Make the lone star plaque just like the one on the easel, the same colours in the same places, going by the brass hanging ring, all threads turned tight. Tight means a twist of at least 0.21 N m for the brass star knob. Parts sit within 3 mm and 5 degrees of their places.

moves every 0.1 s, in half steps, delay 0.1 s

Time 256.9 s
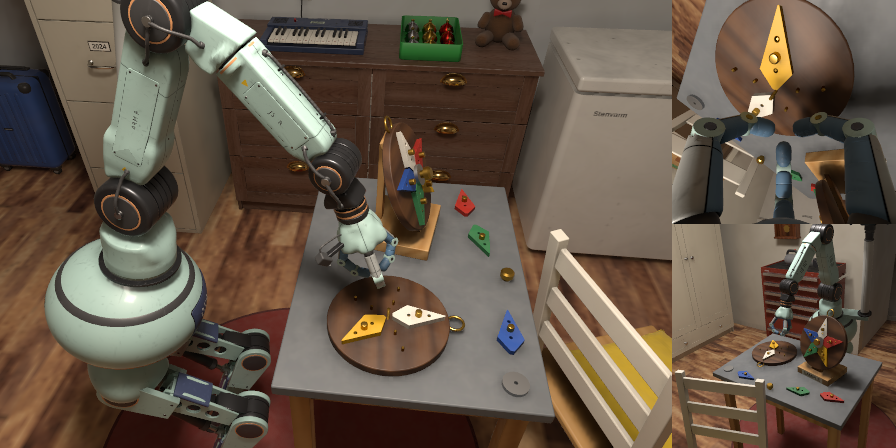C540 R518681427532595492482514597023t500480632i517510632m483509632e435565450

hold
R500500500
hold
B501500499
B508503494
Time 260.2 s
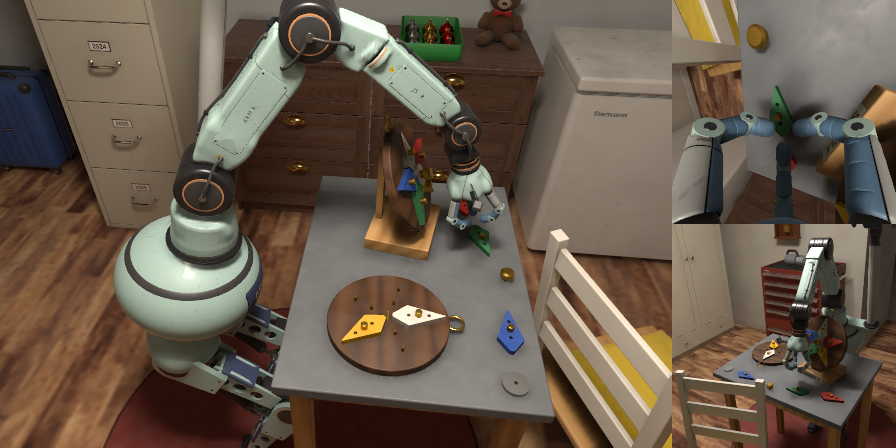C540 R578688477528596501414524545023t500480632i517510632m483509632e489577470

R510502515
hold
hold
hold
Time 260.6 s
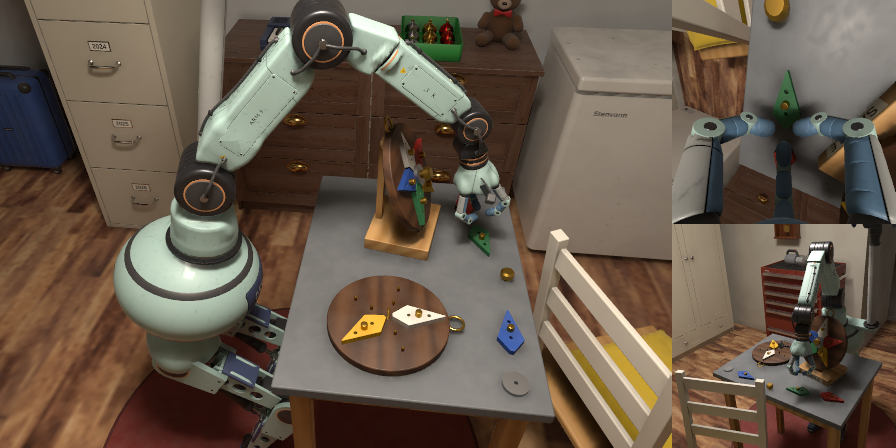C540 R581689482526597502410523537023t500480632i517510632m483509632e492580471

R500500500
R500502500500500502500
R504508499499500506500
R508518499500500512500
R516534499499500520500
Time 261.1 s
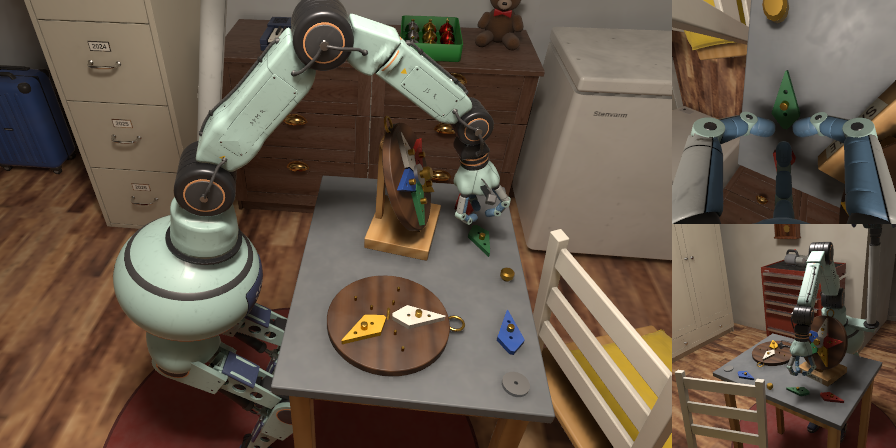C540 R581690481524597502410521537023t500480632i517510632m483509632e493581471

R520546499497500529500
R518550499496500527500
R514548498497500521500
R506538499500500510500
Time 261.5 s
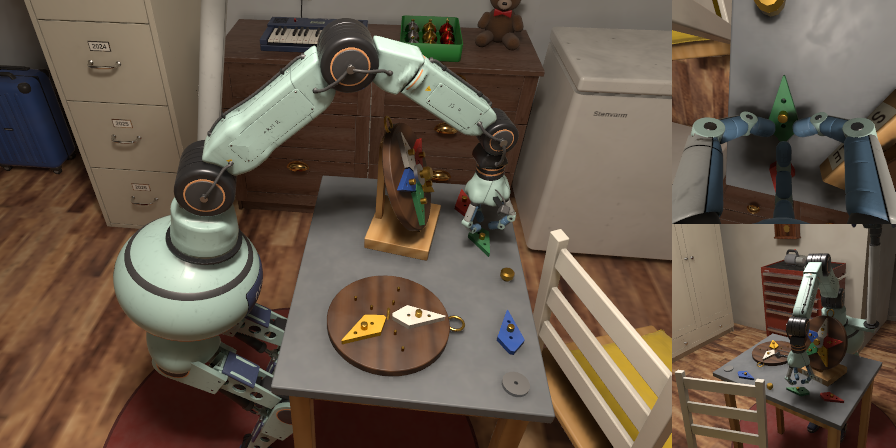C540 R584700481503600500407503537023t500480632i517510632m483509632e507595473

R502530500501500504500
R500522500
R500514500
hold
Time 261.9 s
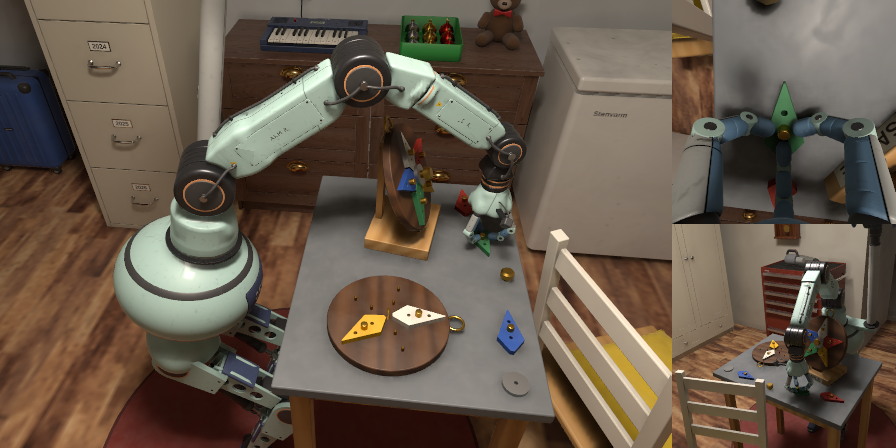C540 R584706481500600500407500537023t500480632i517510632m483509632e510599473

hold
R500500500
hold
Rt500505500i496497500m504498500
hold
Rm504498500
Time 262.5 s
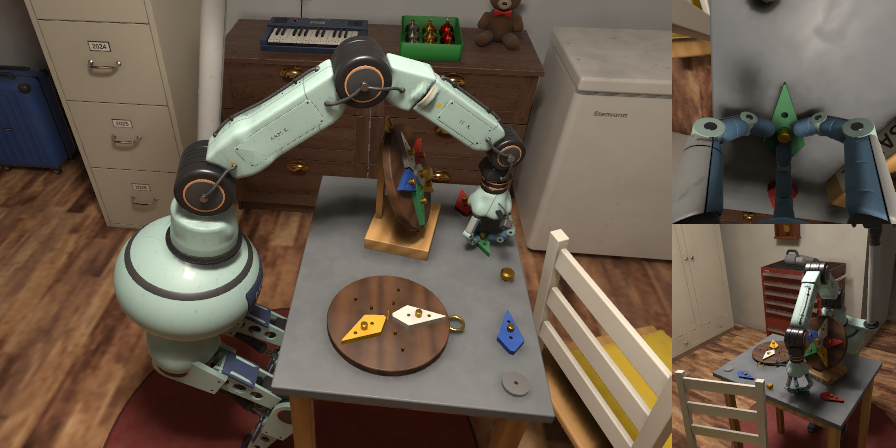C540 R584706481500600500407500537021t500481632i516510632m484509632e510599473

Rt500504500i496498500m504498500
Rt500503501i496498500m504498500
Rt500504501i496498500m504498500
Rt500500499i498499498m502499498
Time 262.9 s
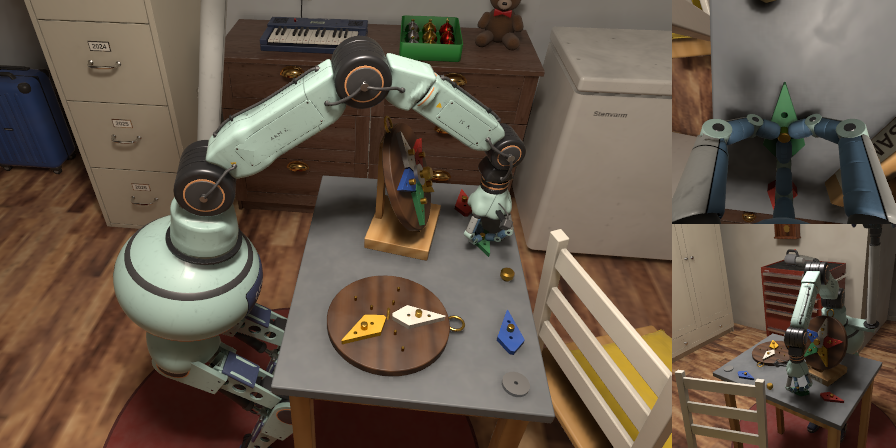C540 R584706481500600500407500537010t500487633i512507633m489507633e510599473

Rt500502497i495497496m505497496
Rt500505495i492495493m508495493
hold
R500498500
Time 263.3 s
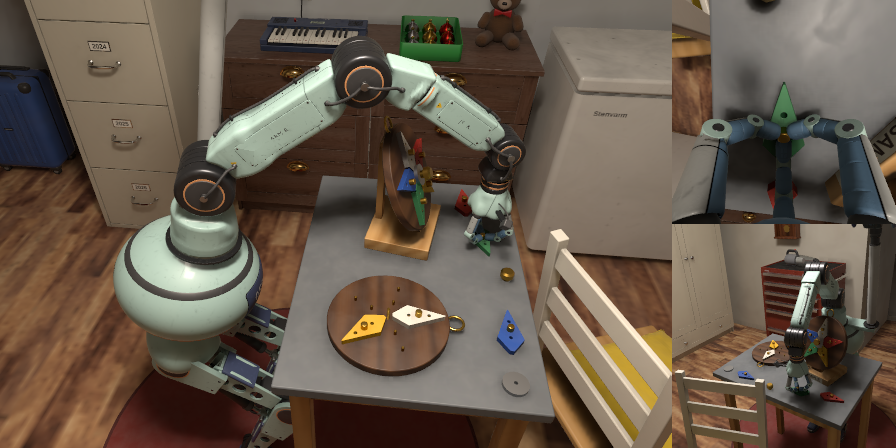C540 R584706481500600500407500537009t500487631i511506632m489506632e510599473

R500490500
R500478500
R497460496500502498500
R492446489499508496500
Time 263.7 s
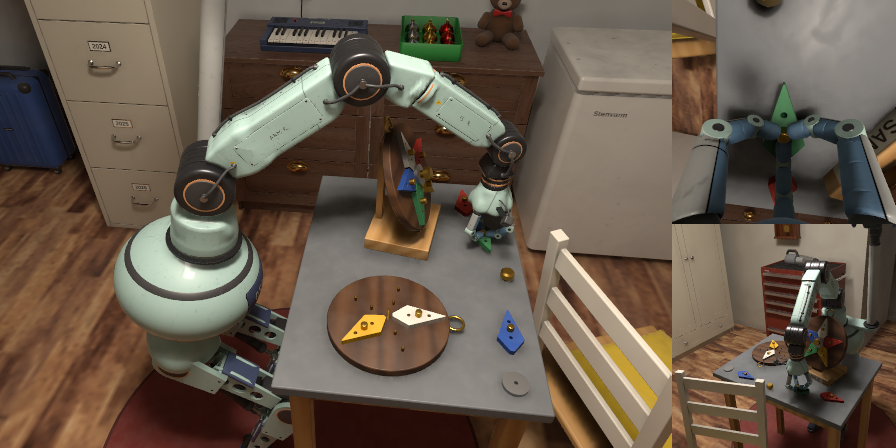C540 R584703481500600500407500537009t500487631i511506632m489506632e509598473

R481442473500522490500
R471446456501536482500
R458452440504552473500
R450462429507562470500
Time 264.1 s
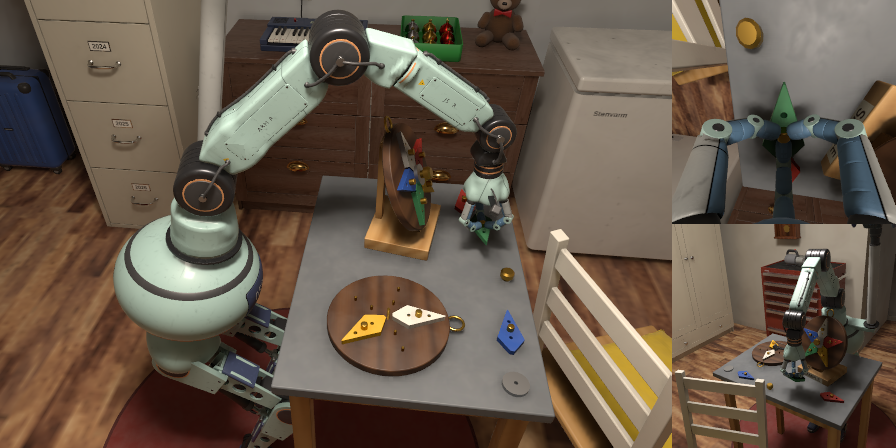C540 R580691474511599499418510556009t500487631i511506632m489506632e500586470

R441468424511566470500
R435472423514570473500
R425480423517576481500
R417488424520582489500
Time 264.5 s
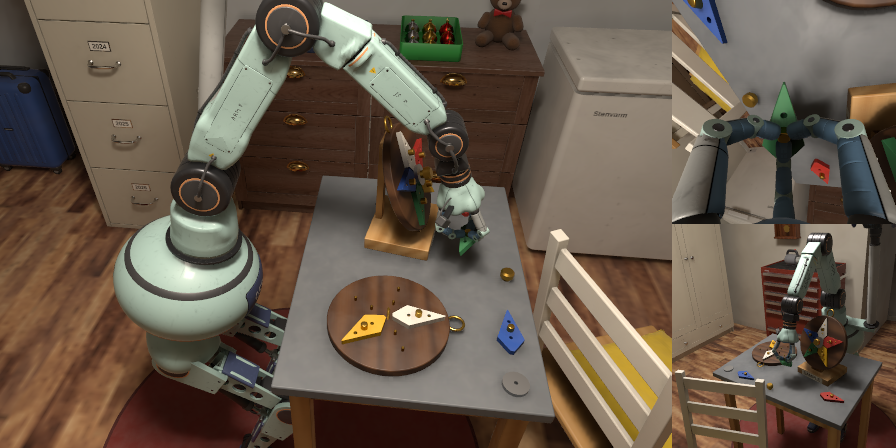C540 R567684457532595497460516590009t500487631i511506632m489506632e481572465

R409496426523586494500
R404500431524588500500
R402504435525586504500
R404506443524582510500
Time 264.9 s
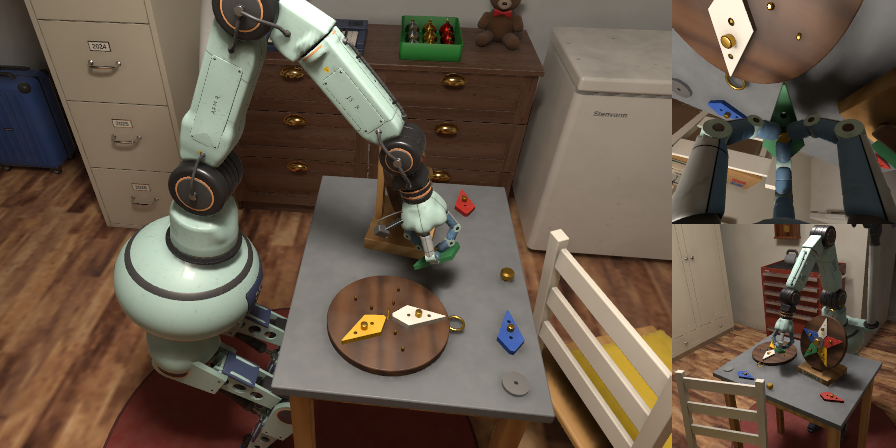C540 R546683441533594493525499597009t500487631i511506632m489506632e466565463

R407510454523578519500
R409512464522572525500
R414516469521568527500
R421518474517560528500
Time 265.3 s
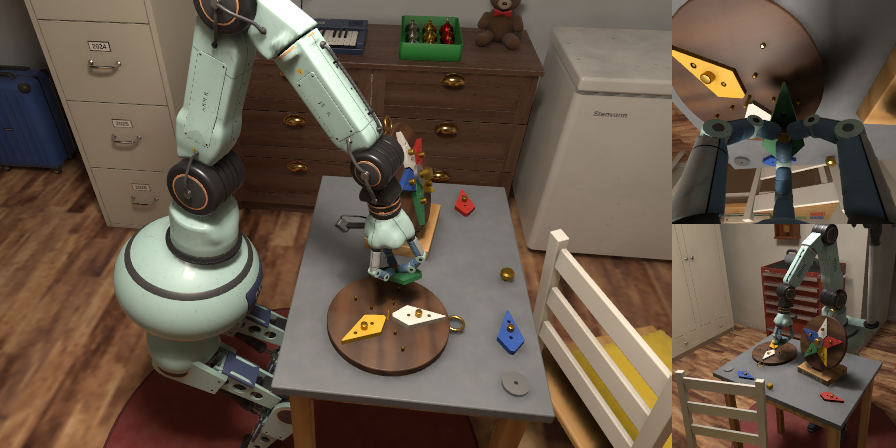C540 R523686431514599496579492561009t500487631i511506632m489506632e459563463

R438526482510546523500
R460530488505532517500
R479526493504518512500
R493518497
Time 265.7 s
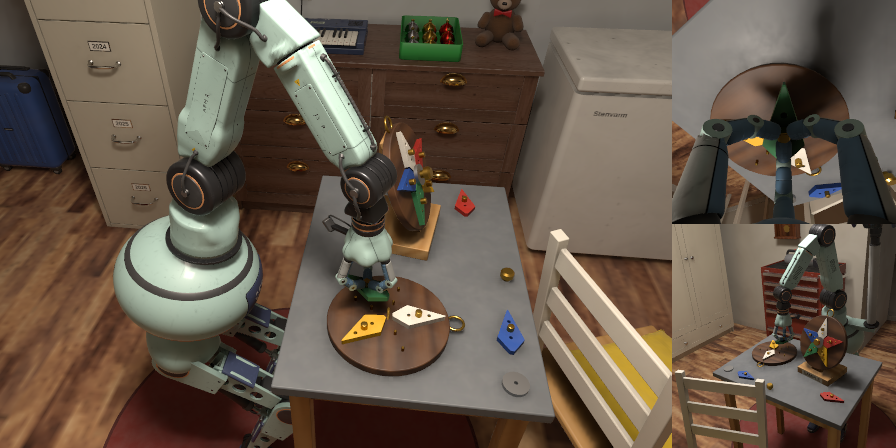C540 R513691428501600499592499539009t500487631i511506632m489506632e462563460

R500510498
hold
R500500500
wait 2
R500506500
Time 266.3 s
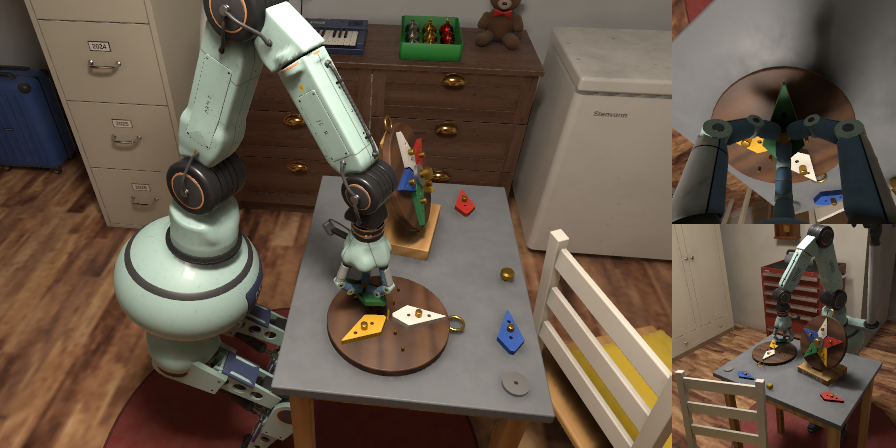C540 R513693428500600500593500538009t500487631i511506632m489506632e464564459

R500516500
R500524500
R500528500498498500500
R500528500
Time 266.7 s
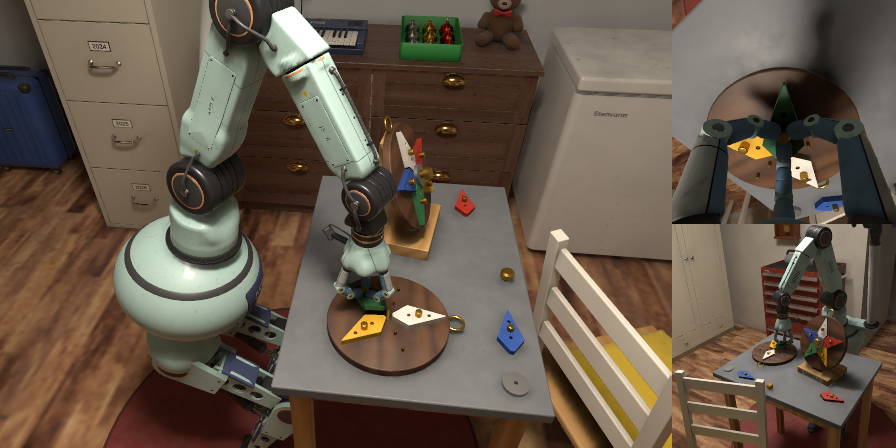C540 R513697427500600500593500538009t500487631i511506632m489506632e467565458

R500524502
R500518500
R500512500
hold
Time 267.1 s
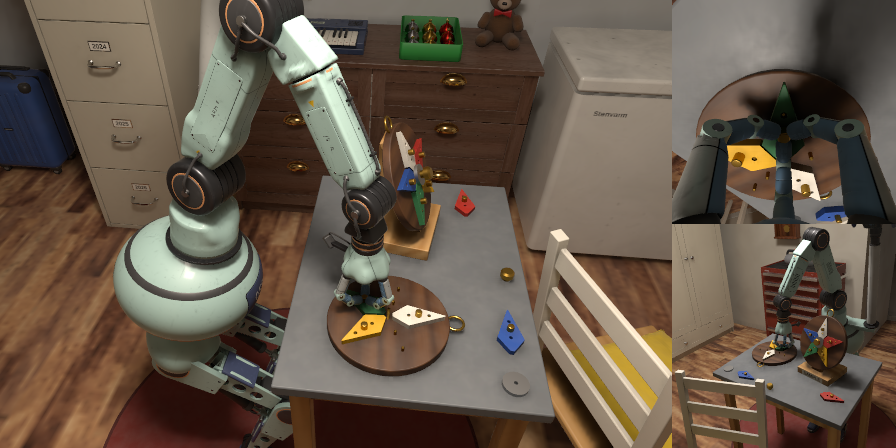C540 R513701428500600499592501539009t500487631i511506631m489506631e470567456

hold
R500502500t500503498i496498498m504498498
R500498500t500501500i499500500m501500500
R500492500t500498500i502501500m498501500
R502482500t500496500i504502500m496502500
R506468499499504496500t500495499
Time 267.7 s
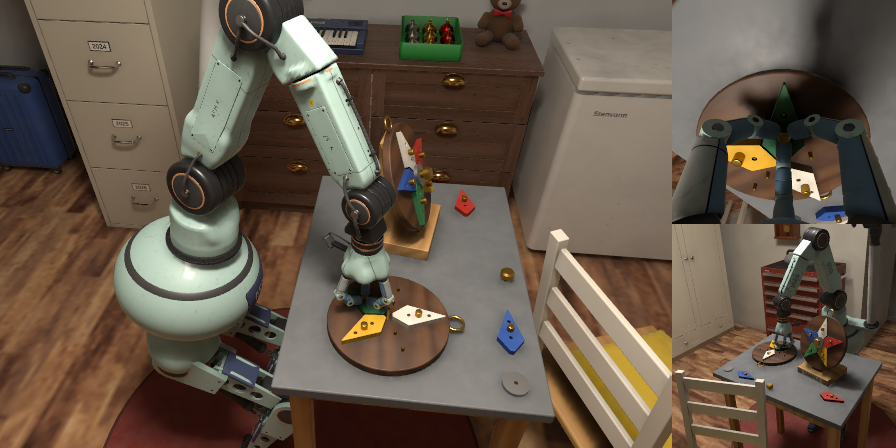C540 R513700428500600499592501539012t500486632i512507632m488506632e469567457

R512458498499508492500t500497500i503502500m497502500
R526456496496518487500m498502500
R543460493493528479500t500499501i502501500m498502500
R560466492494536473500t500499501i501501501m498501501
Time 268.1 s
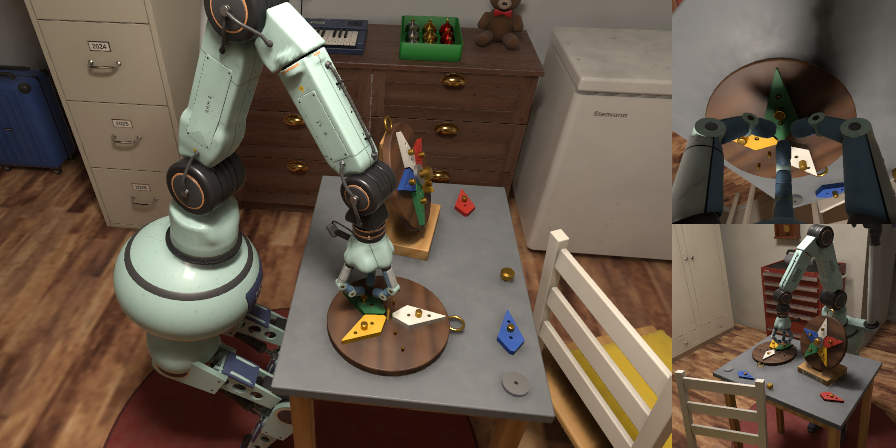C540 R516692427506600497595496532019t500482631i515508632m485508632e464564460

R571474488495542468500i501501501
R583482485499548468500
R593488485506554473500
R603494483515560477500
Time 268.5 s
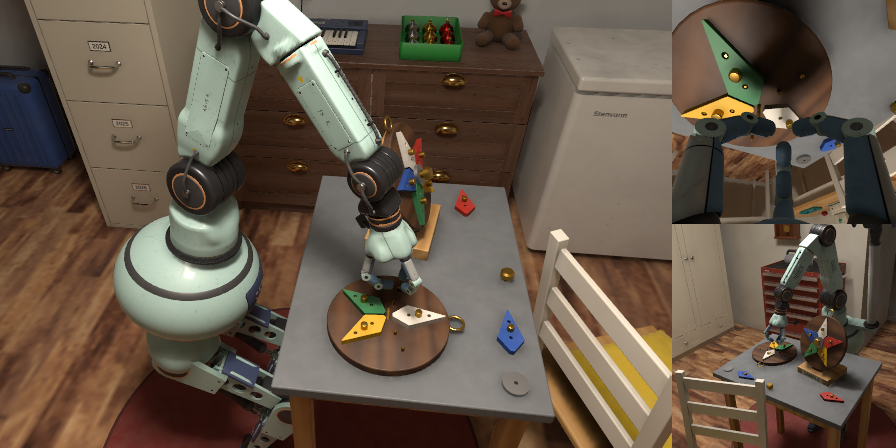C540 R532686424525596489597475501022t500481632i516509633m483509633e463564461

R611498482519562483500
R614504479522564484500
R614510479522564486500
R602516481520558489500
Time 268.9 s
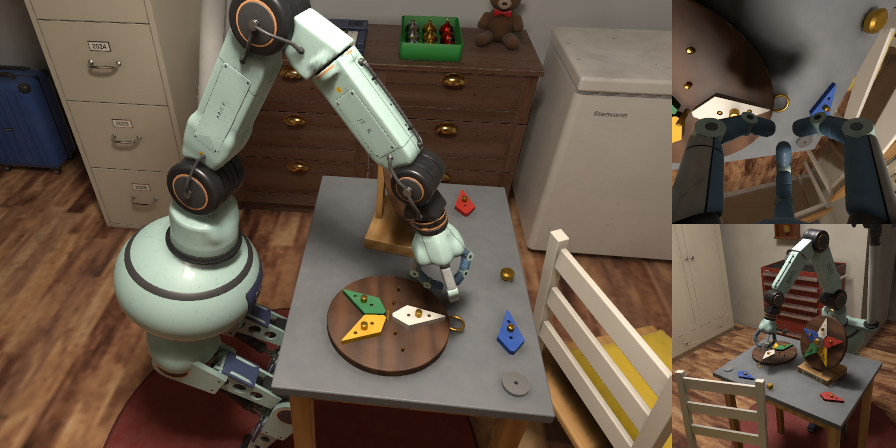C540 R556686420532594487582466454022t500481632i516509633m483509633e476570456

R589518484518550489500
R565514489513536492500
R539510494507522495500
R518504497503510495500
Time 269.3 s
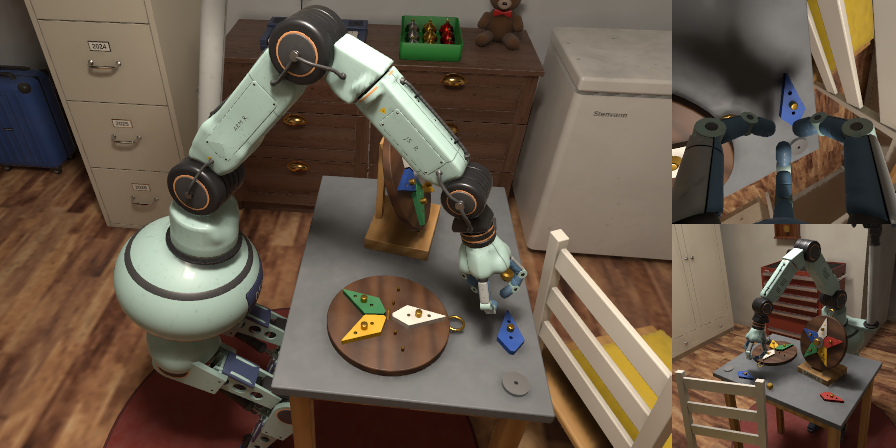C540 R575689417533593487556470423022t500481632i516509633m483509633e489579452

hold
hold
R500500500500500500500
hold
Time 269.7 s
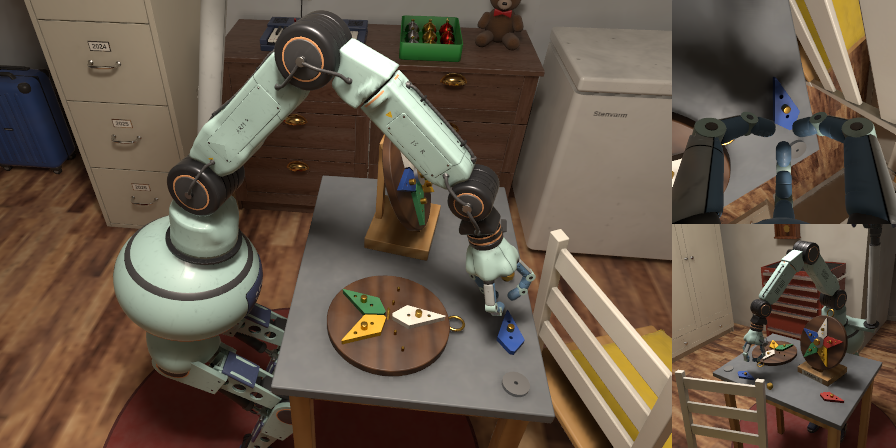C540 R578690416534593487552470420022t500481632i516509633m483509633e490580451

R500502500
R502506498503500506500
R507510495504500512500
R515520492507500519500
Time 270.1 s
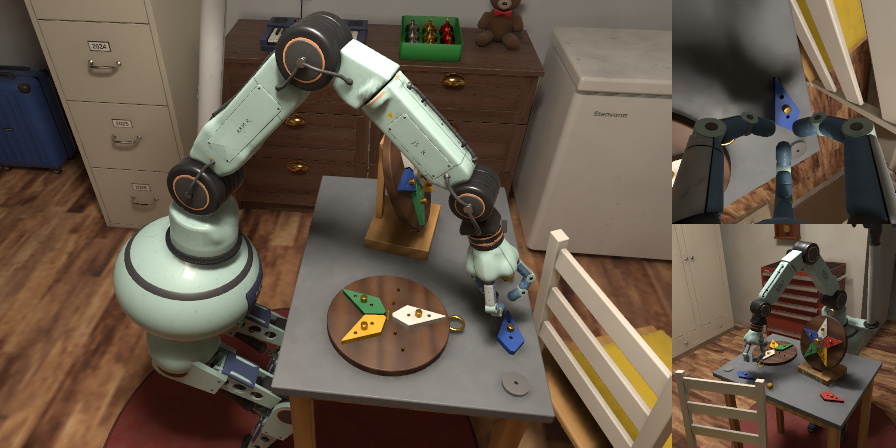C540 R578690416533594488553471420022t500481632i516509633m483509633e491581451

R521530491511500529500
R524536488511500533500
R522538488511500533500
R517536491508500525500
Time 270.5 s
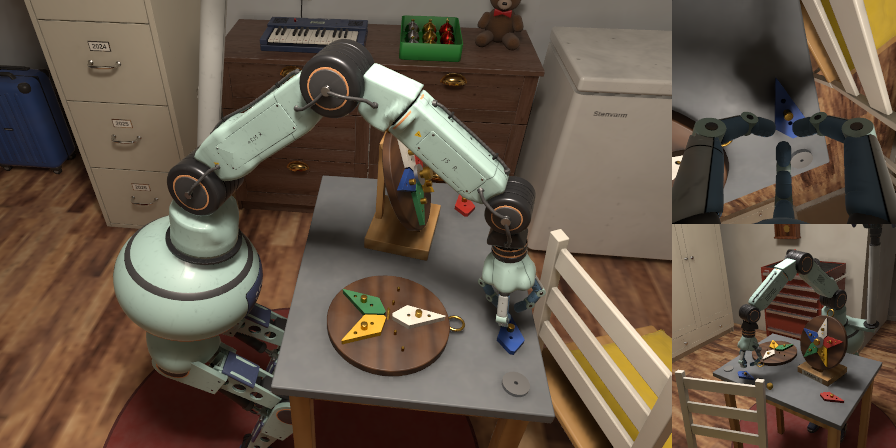C540 R581696414514599495557488419022t500481632i516509633m483509633e502592446

R511536494505500517500
R506532497503500508500
R502526500
R500518500
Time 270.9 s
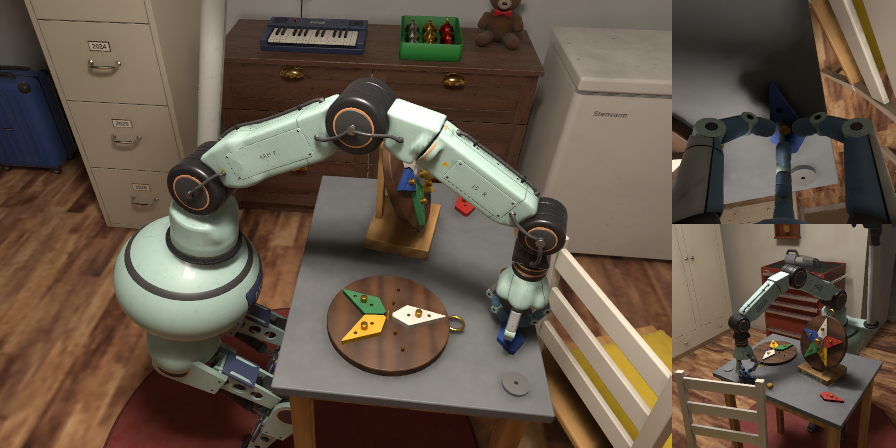C540 R584704413500600500558500418022t500481632i516509633m483509633e510605442

R500510500
R500506500
Rm500501500
hold
hold
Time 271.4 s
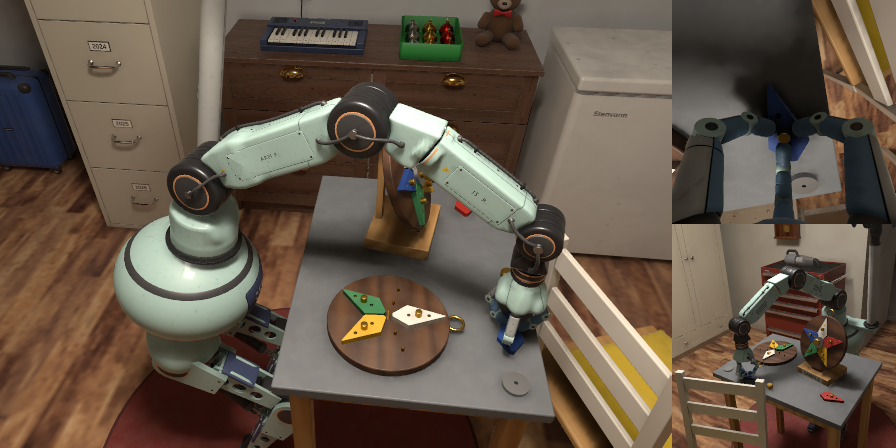C540 R584707413500600500558500418022t500481632i516509632m483509632e510606442

Rt500505500i496498500m504498500
hold
Ri496498500m504498500
Rt500504500i496498500m504498500
Ri496498500m504498500
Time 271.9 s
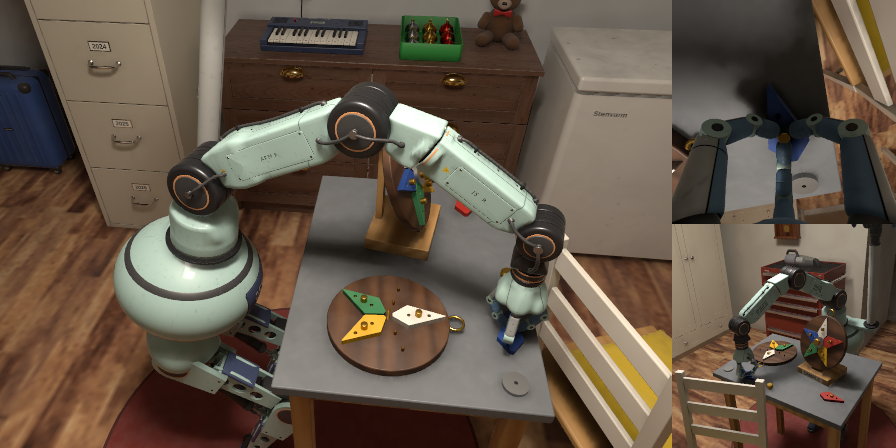C540 R584707413500600500558500418013t500486632i513508632m487507632e510606442

Rt500499500i496498500m504498500
Rt500500499i498499499m502499499
Rt500503497i495497496m505497496
Rt500507496i492496494m508496494
Ri492496494
